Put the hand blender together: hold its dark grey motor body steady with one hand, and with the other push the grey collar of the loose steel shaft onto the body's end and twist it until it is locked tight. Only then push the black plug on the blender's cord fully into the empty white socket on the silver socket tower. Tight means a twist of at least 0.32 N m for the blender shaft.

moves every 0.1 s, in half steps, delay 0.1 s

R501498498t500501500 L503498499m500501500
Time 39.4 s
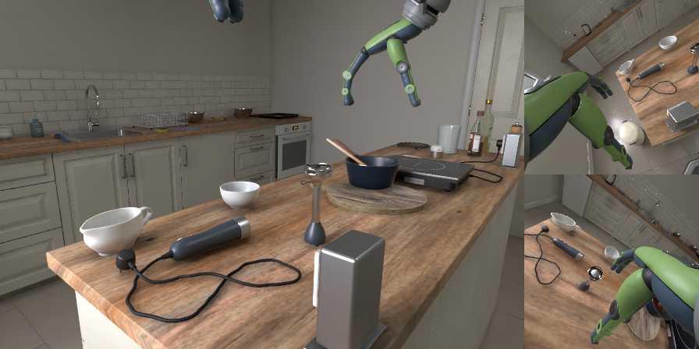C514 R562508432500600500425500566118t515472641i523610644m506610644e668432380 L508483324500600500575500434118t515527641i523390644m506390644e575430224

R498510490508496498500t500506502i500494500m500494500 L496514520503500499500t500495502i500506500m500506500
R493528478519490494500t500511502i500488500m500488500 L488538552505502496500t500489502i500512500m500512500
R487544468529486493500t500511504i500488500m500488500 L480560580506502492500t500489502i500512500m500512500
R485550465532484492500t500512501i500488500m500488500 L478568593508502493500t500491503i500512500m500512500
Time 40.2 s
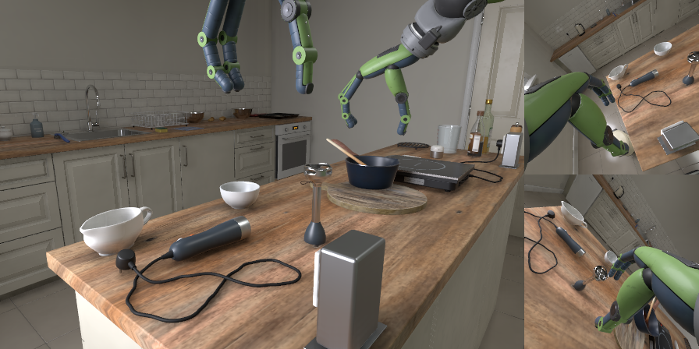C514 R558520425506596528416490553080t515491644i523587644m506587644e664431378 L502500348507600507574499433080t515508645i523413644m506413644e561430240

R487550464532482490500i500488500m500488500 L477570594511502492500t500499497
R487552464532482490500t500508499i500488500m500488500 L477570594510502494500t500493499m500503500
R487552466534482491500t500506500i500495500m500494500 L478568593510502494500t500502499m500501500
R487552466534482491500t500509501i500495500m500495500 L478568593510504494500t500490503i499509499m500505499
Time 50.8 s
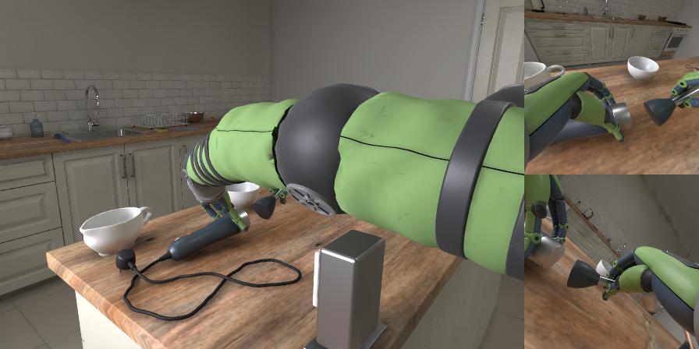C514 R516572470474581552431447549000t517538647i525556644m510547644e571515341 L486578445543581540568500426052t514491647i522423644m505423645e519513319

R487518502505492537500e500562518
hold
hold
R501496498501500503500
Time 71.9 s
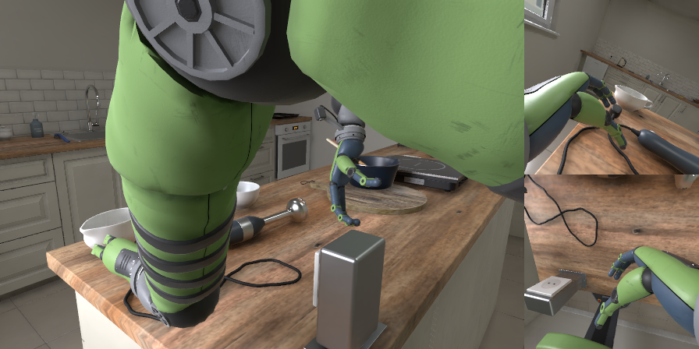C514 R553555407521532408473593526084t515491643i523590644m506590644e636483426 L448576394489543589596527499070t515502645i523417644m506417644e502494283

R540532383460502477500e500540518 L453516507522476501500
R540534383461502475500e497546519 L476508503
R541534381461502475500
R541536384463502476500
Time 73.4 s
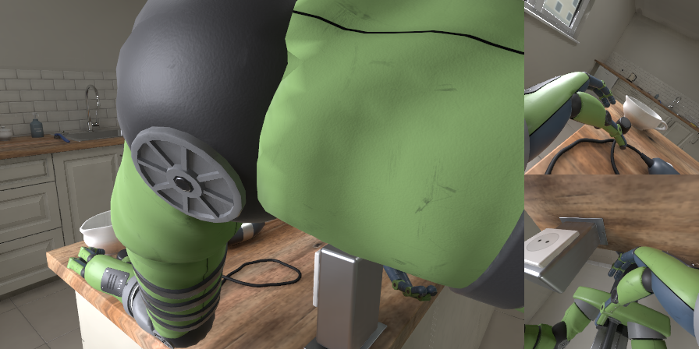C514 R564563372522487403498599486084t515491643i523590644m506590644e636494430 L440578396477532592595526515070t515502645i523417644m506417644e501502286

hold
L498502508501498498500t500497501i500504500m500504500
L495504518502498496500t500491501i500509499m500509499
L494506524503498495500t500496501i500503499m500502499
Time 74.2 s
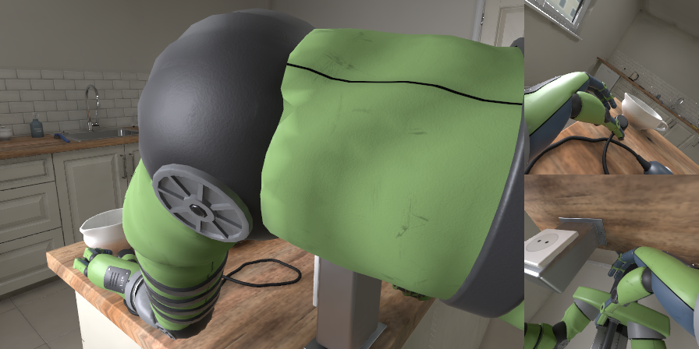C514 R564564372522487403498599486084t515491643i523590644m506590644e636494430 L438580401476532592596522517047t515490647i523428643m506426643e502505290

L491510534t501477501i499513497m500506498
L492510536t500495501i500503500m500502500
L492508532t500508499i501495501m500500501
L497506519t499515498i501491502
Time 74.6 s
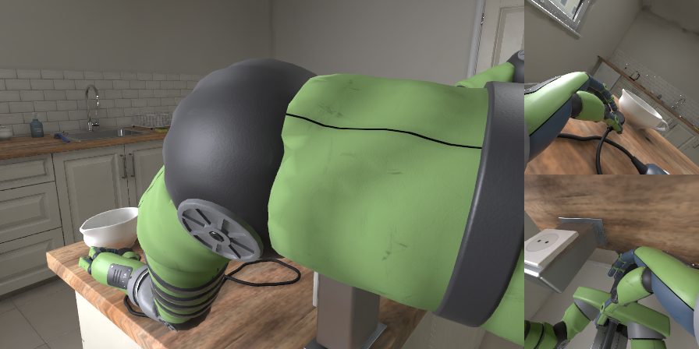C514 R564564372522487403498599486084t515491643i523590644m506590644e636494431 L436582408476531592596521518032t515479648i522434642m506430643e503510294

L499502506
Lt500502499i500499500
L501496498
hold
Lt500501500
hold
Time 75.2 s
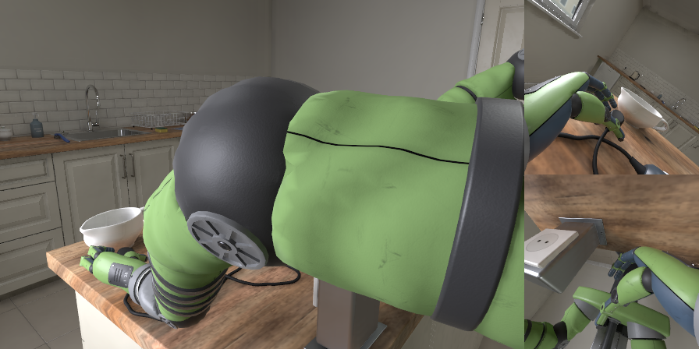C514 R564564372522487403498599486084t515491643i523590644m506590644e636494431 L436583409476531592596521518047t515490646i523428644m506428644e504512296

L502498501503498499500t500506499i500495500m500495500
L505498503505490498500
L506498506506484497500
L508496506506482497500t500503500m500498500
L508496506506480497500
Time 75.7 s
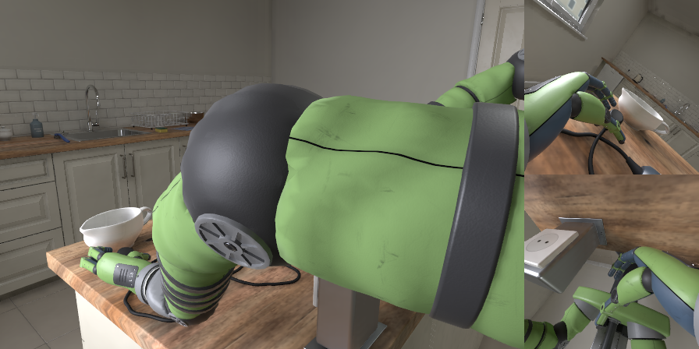C514 R564564372522487403498599486084t515491643i523590644m506590644e636494431 L436582410469529591595518526056t515494646i523423644m506423644e505513299

L505498507508480498500
L505500512508480498500
L502500513508480498500
L502500510505484498500
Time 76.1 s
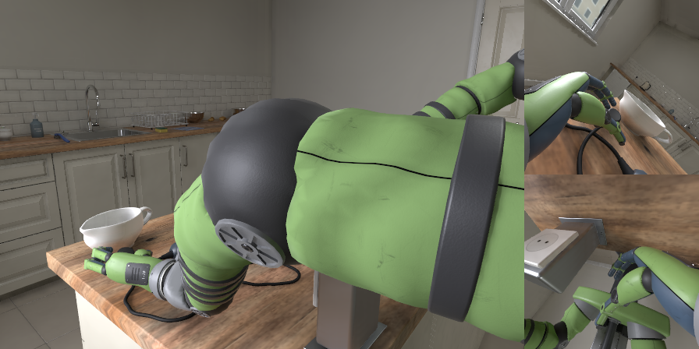C514 R564564372522487403498599486084t515491643i523590644m506590644e636494430 L436582412459525588591515539058t515496646i523423644m506422644e507516303

hold
hold
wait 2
Lt500496500i500505500m500505500
hold
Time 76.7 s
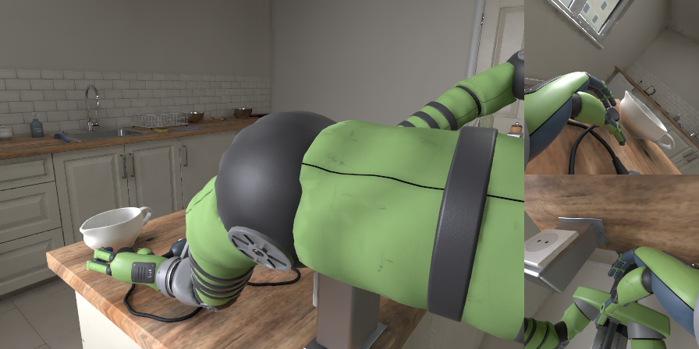C514 R564564372522487403498599486084t515491643i523590644m506590644e636494431 L436583413455524586589514542058t515496646i523423644m506422644e508517305

Lt500496500m500505500
Lt500495500i500504500m500505500
Lt500495500i500504500m500505500
Lt500495500i500504500m500505500
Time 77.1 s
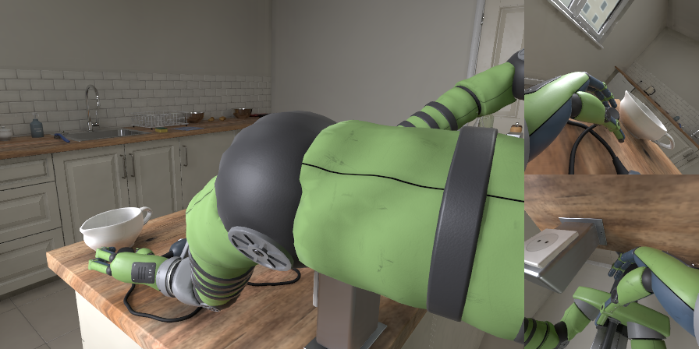C514 R564564372522487403498599486084t515491643i523590644m506590644e636494431 L436583413455524586589514542045t515489646i523429644m506429644e508517305

Lt500501500i500504500m500500499
Li500504500m500500499
Li500504500
Li500504500
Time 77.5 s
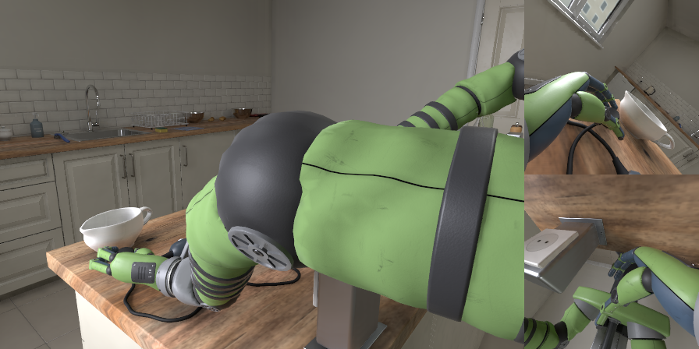C514 R564564372522487403498599486084t515491643i523590644m506590644e636494431 L436583413455524586589514542042t515489646i523434644m506429644e508517305

Li500504500
Li500505500
Lt500495501i500502500m500501500
Lt500485502i499507498m500504499
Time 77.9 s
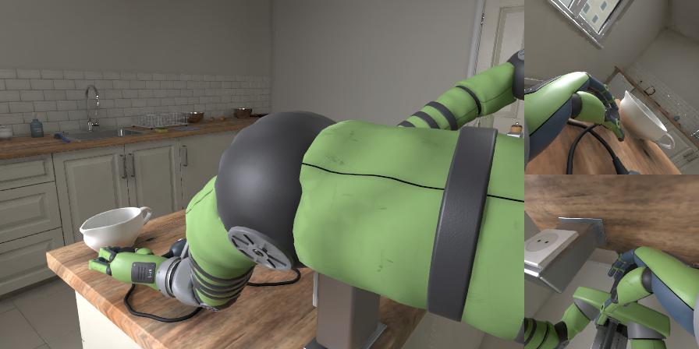C514 R564564372522487403498599486084t515491643i523590644m506590644e636494431 L436583413455524586589514542041t515490646i523438644m506430643e508517305

Lt501475501i498512495m500507498
Lt501476500i498514494m500508497
Lt501479499i498517493m500510497
Li497519493m500512497
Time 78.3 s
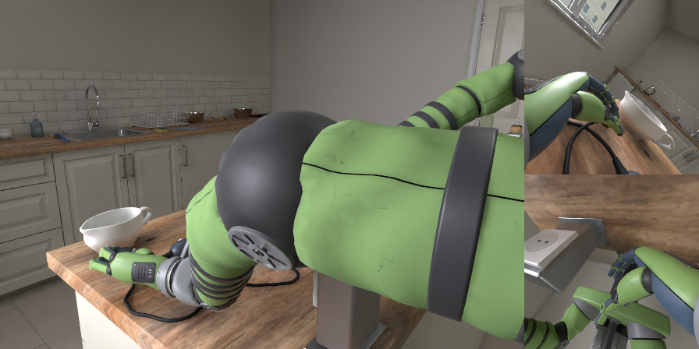C514 R564564372522487403498599486084t515491643i523590644m506590644e636494431 L436582413455524586589515542031t515479648i524436644m506430644e508517305

Lt501483500
hold
L503498499
hold
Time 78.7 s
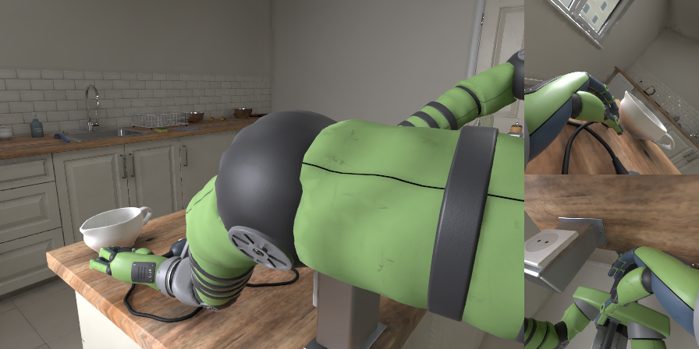C514 R564564372522487403498599486084t515491643i523590644m506590644e636494430 L436582413455524586589515542029t515478648i523437644m506431644e508517305

L503476499495500493500
L503440499484498483500
L513416493476498476500
L534424487472498472500
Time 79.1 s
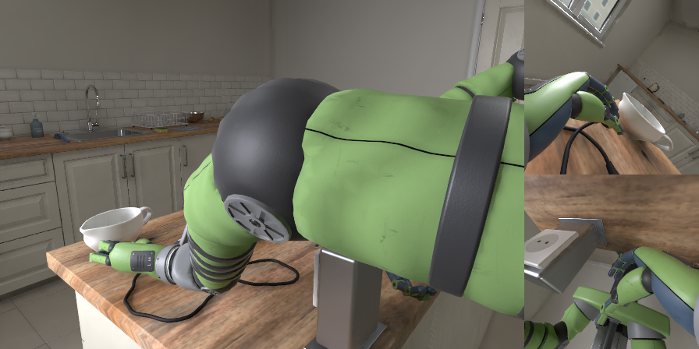C514 R564564372522487403498599486084t515491643i523590644m506590644e636494431 L437575413457534583590510542029t515478648i523438644m506432644e508506303

L555448477471498469500
L568464475469498468500
L571474472469498468500
L571478472469498470500
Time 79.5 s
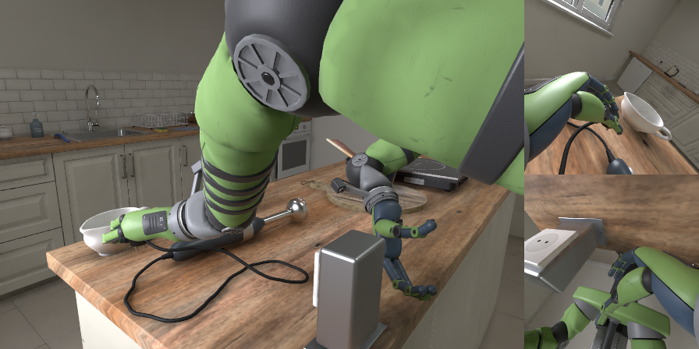C514 R564564372522487403498599486084t515491643i523590644m506590644e636494431 L448569408465557575591501542028t515478648i523438644m506432644e512488299

L571478472469498470500
L572478470469498470500
L572478470469498468500
L571480472469498468500
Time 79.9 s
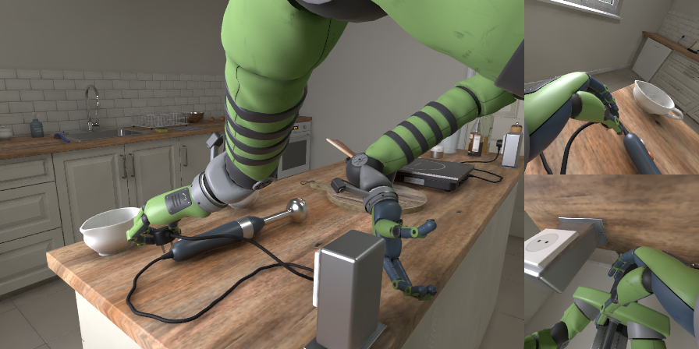C514 R564564372522487403498599486084t515491643i523590644m506590644e636494431 L460567403475573563589493544028t515478648i523438644m506432644e515479298

L570480474469498468500
L570482474469496470500
L570484471469496470500
L569486473469498468500
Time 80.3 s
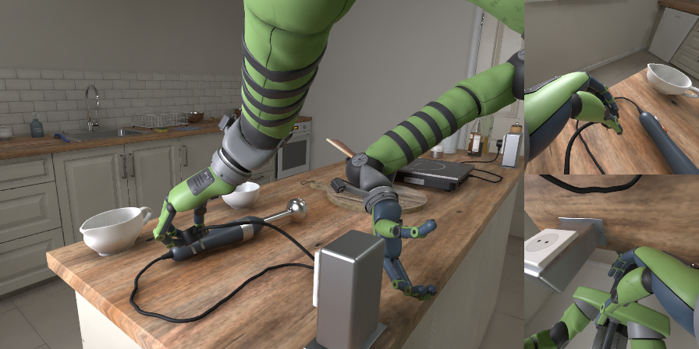C514 R564564372522487403498599486084t515491643i523590644m506590644e636494431 L475564396491589546586484549028t515478648i523438644m506432644e519472296

L566490474469498468500
L565492476469498468500
L563496475469498470500
L563498475469498468500
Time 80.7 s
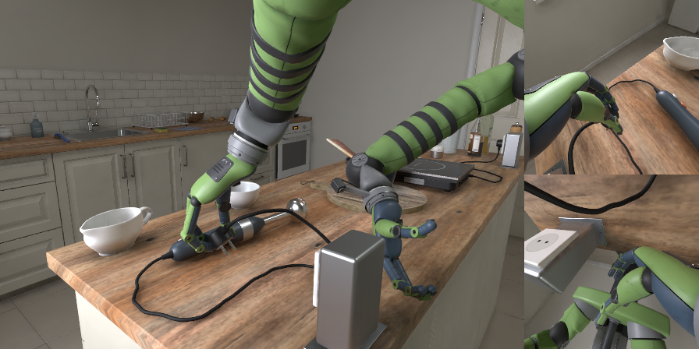C514 R564564372522487403498599486084t515491643i523590644m506590644e636494431 L488563391509596528581477553028t515478648i523438644m506432644e520472298

L561504476469496468500
L561506476469496468500
L560508477470498471500
L560508477470498471500
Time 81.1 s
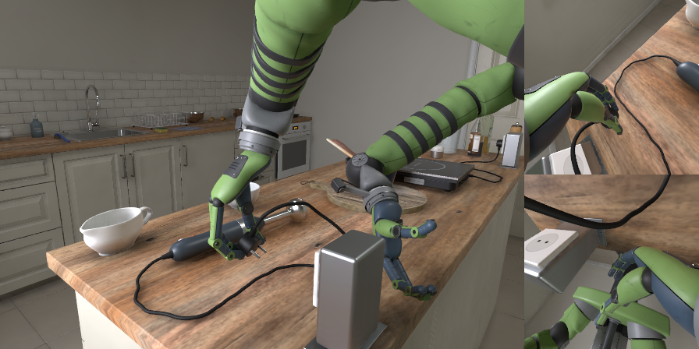C514 R564564372522487403498599486084t515491643i523590644m506590644e636494431 L500564386527596510575472560028t515478648i523438644m506432644e521477304

L560510477471498469500
L560510477469498468500
L561512476469498468500
L561512476471498469500
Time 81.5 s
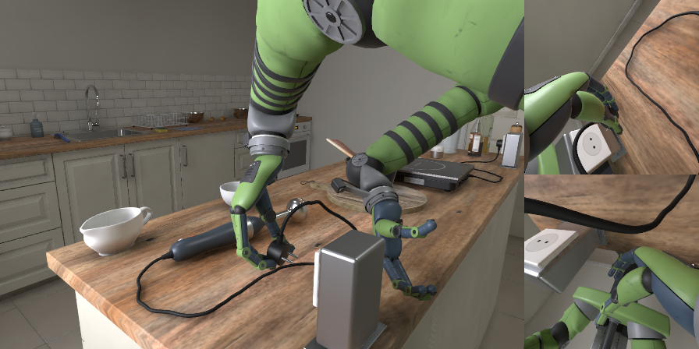C514 R564564372522487403498599486084t515491643i523590644m506590644e636494430 L511566381543590495569470566028t515478648i523438644m506432644e521481308

L549510481476498476500
L527504487485500485500
L510500494494500494500
hold
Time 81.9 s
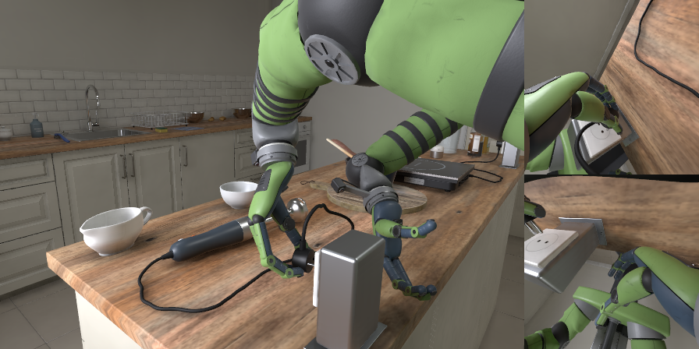C514 R564564372522487403498599486084t515491643i523590644m506590644e636494430 L519567378555582484565470570028t515478648i523438644m506432644e522488313

Lt502484499i498517494
hold
hold
hold
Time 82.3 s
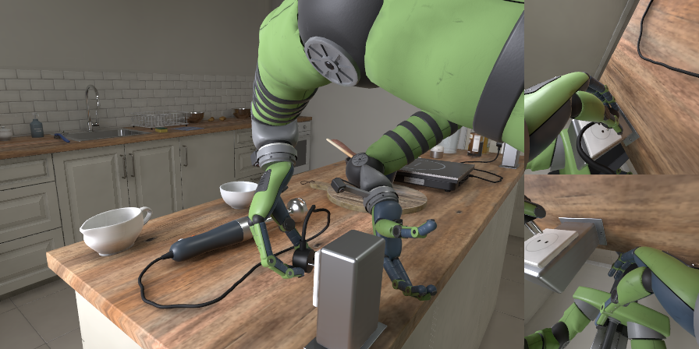C514 R564564372522487403498599486084t515491643i523590644m506590644e636494431 L519567378555582484565470570028t515478648i524438645m506432644e522488313

L499498497
hold
L499500497
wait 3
L506496494502510501500
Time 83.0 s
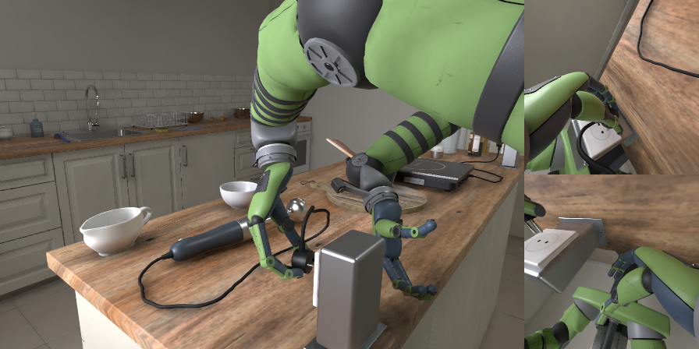C514 R564564372522487403498599486084t515491643i523590644m506590644e636494430 L519567378555582484565470570028t515478648i524438645m506432644e522488313

L512496490504522502500
L515496490505530503500
L515496490505528503500
L511496492504520502500
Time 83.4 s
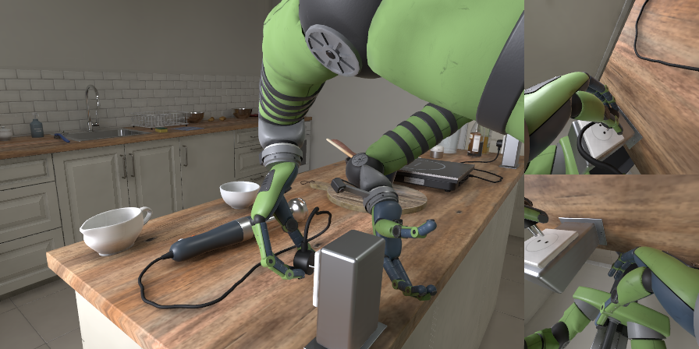C514 R564563372522487403498599486084t515491643i523590644m506590644e636494430 L520567376552583478574470561028t515478648i524438645m506432644e522485311

hold
hold
hold
L507498495497504501500t501479499i497519492
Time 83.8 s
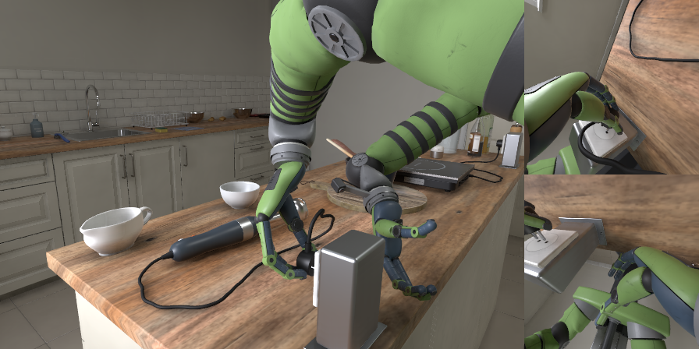C514 R564564372522487403498599486084t515491643i523590644m506590644e636494430 L521567376550583476578470555028t515478648i524438645m506432644e522484311

L515496492497508501500t502472497i496523490m500513495
L520496488497508501500t502471497i496524490
L520496483t502472497i496524489
L519498481i497525489
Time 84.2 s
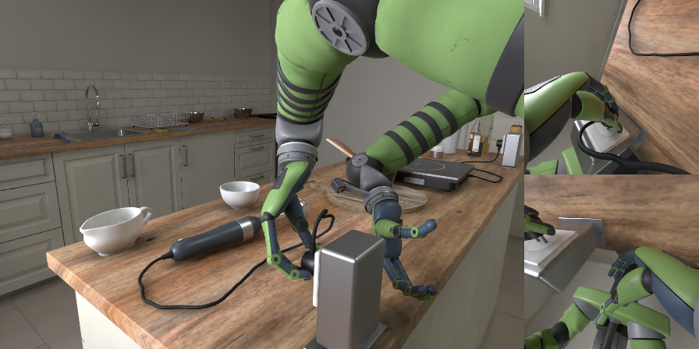C514 R564564372522487403498599486084t515491643i523590644m506590644e636494430 L523567375548583473580471553026t516476648i523437645m506431645e523483311

L522498480
hold
hold
L510500490
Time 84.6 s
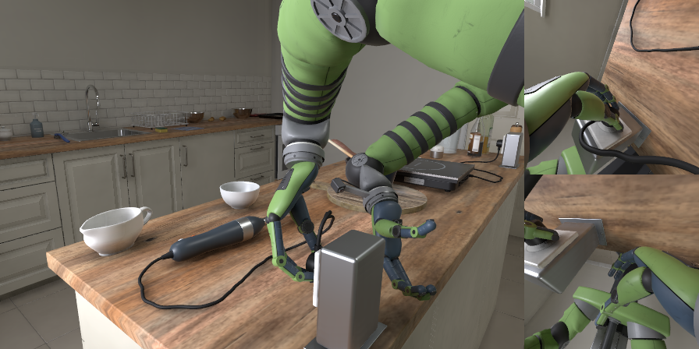C514 R564564372522487403498599486084t515491643i523590644m506590644e636494431 L525566373548584473580471553026t518475648i525436645m507431645e522481309

Lt498474497
hold
L509500491t498480498i496520492m499511496
L504500493t499493500i498507498m500504499
L499498497t500501500i500499500m500499500
Lt500501500i500499500m500499500
Lt500502500i500499499m500498499
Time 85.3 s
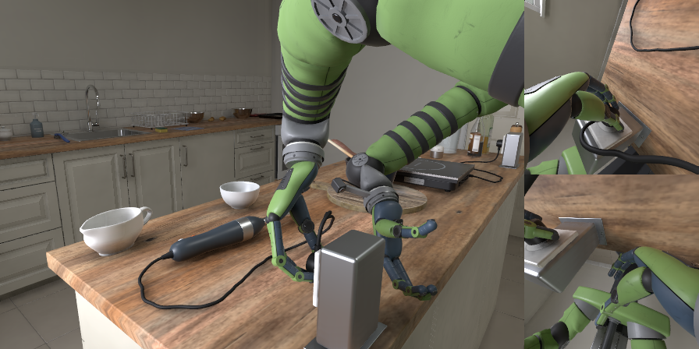C514 R564563372522487403498599486084t515491643i523590644m506590644e636494430 L525566373548583473580471553030t519477648i525434646m507429645e523481310

Lt500502500i500499499m500498499
L496500498t499507500i499495499m500495499
L486500509t497512499i498491499m500495500
L476498519t496514498i498493499m499498500
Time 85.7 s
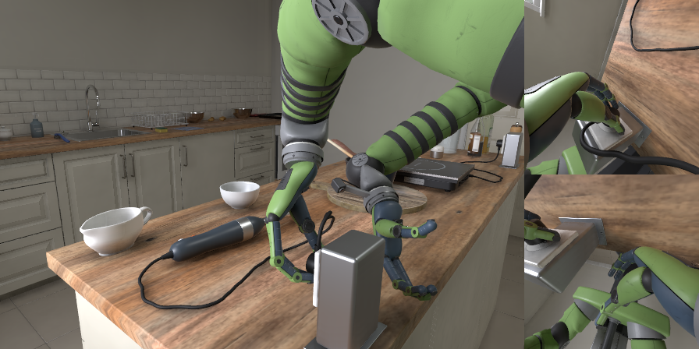C514 R564563372522487403498599486084t515491643i523590644m506590644e636494430 L524566373548583473580471553042t518484648i524429644m507425644e523482310

L473496529t497508498i499498499m499502499
L481492531t499502499i500502500m500503499
L499486531i500502500
L517482527t500499500
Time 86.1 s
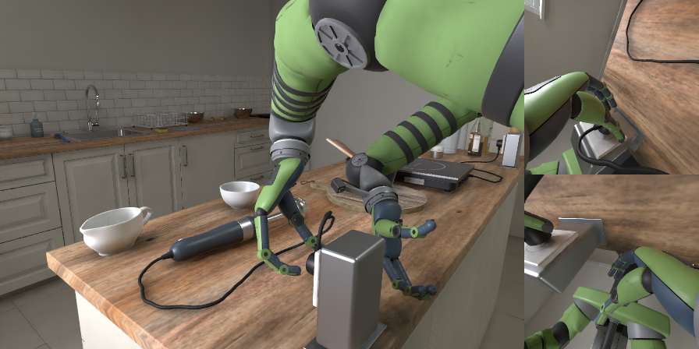C514 R564564372522487403498599486084t515491643i523590644m506590644e636494430 L521565379549583473580471553049t515491646i523427644m506427644e524485315

L526486511m500501500
L524492497
L519496485
L517496482
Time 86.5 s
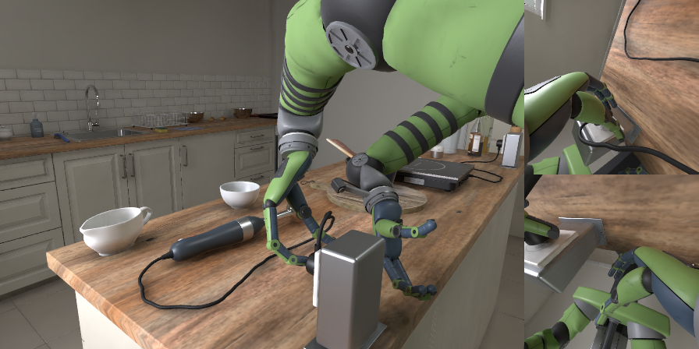C514 R564564372522487403498599486084t515491643i523590644m506590644e636494430 L524564380548583473580471553049t515491646i523427644m507427643e526484316

L520498479
L526498477
L523500478
L518500483m495503502
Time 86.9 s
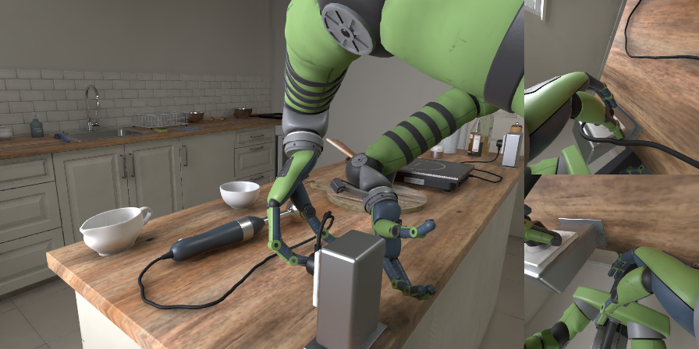C514 R564564372522487403498599486084t515491643i523590644m506590644e636494431 L525563380547584473581471551050t515491646i523427644m511425642e525482314

L496500498m494504502
L476494515m493506502
L465476524e520526535
R498500499 L457454529e528516537
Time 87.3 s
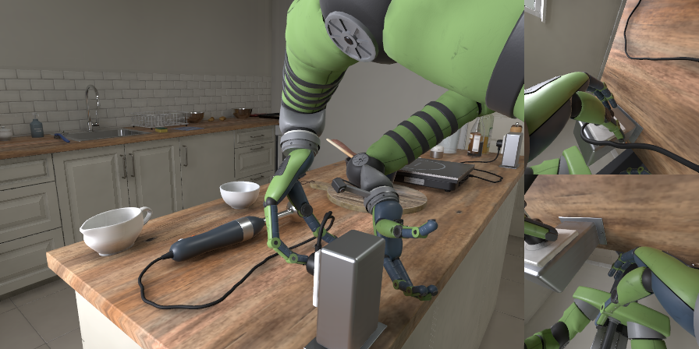C514 R565563371522487403498599487084t515491643i523590644m506590644e636494430 L522562382548583473580471552048t515491646i523427644m504429645e527484316

L458442528m501499499e530512537
L463442523m502498499e530510534
R501498498 L476460515e524506527
Le512504516
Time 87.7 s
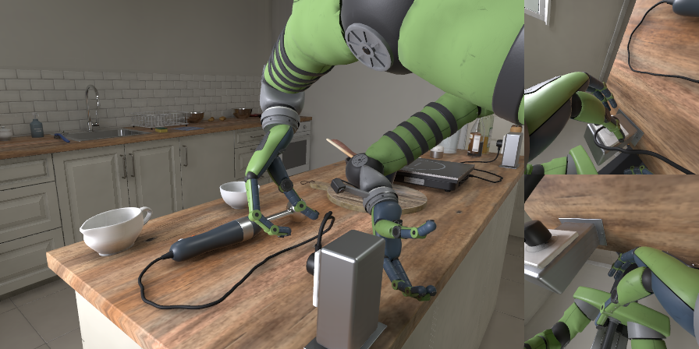C514 R564564372522487403498599486084t515491643i523590644m506590644e636495430 L516553386549583473580471553048t515491646i523427644m505428644e531485321

hold
L500498496
hold
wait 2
L506508492507490508500
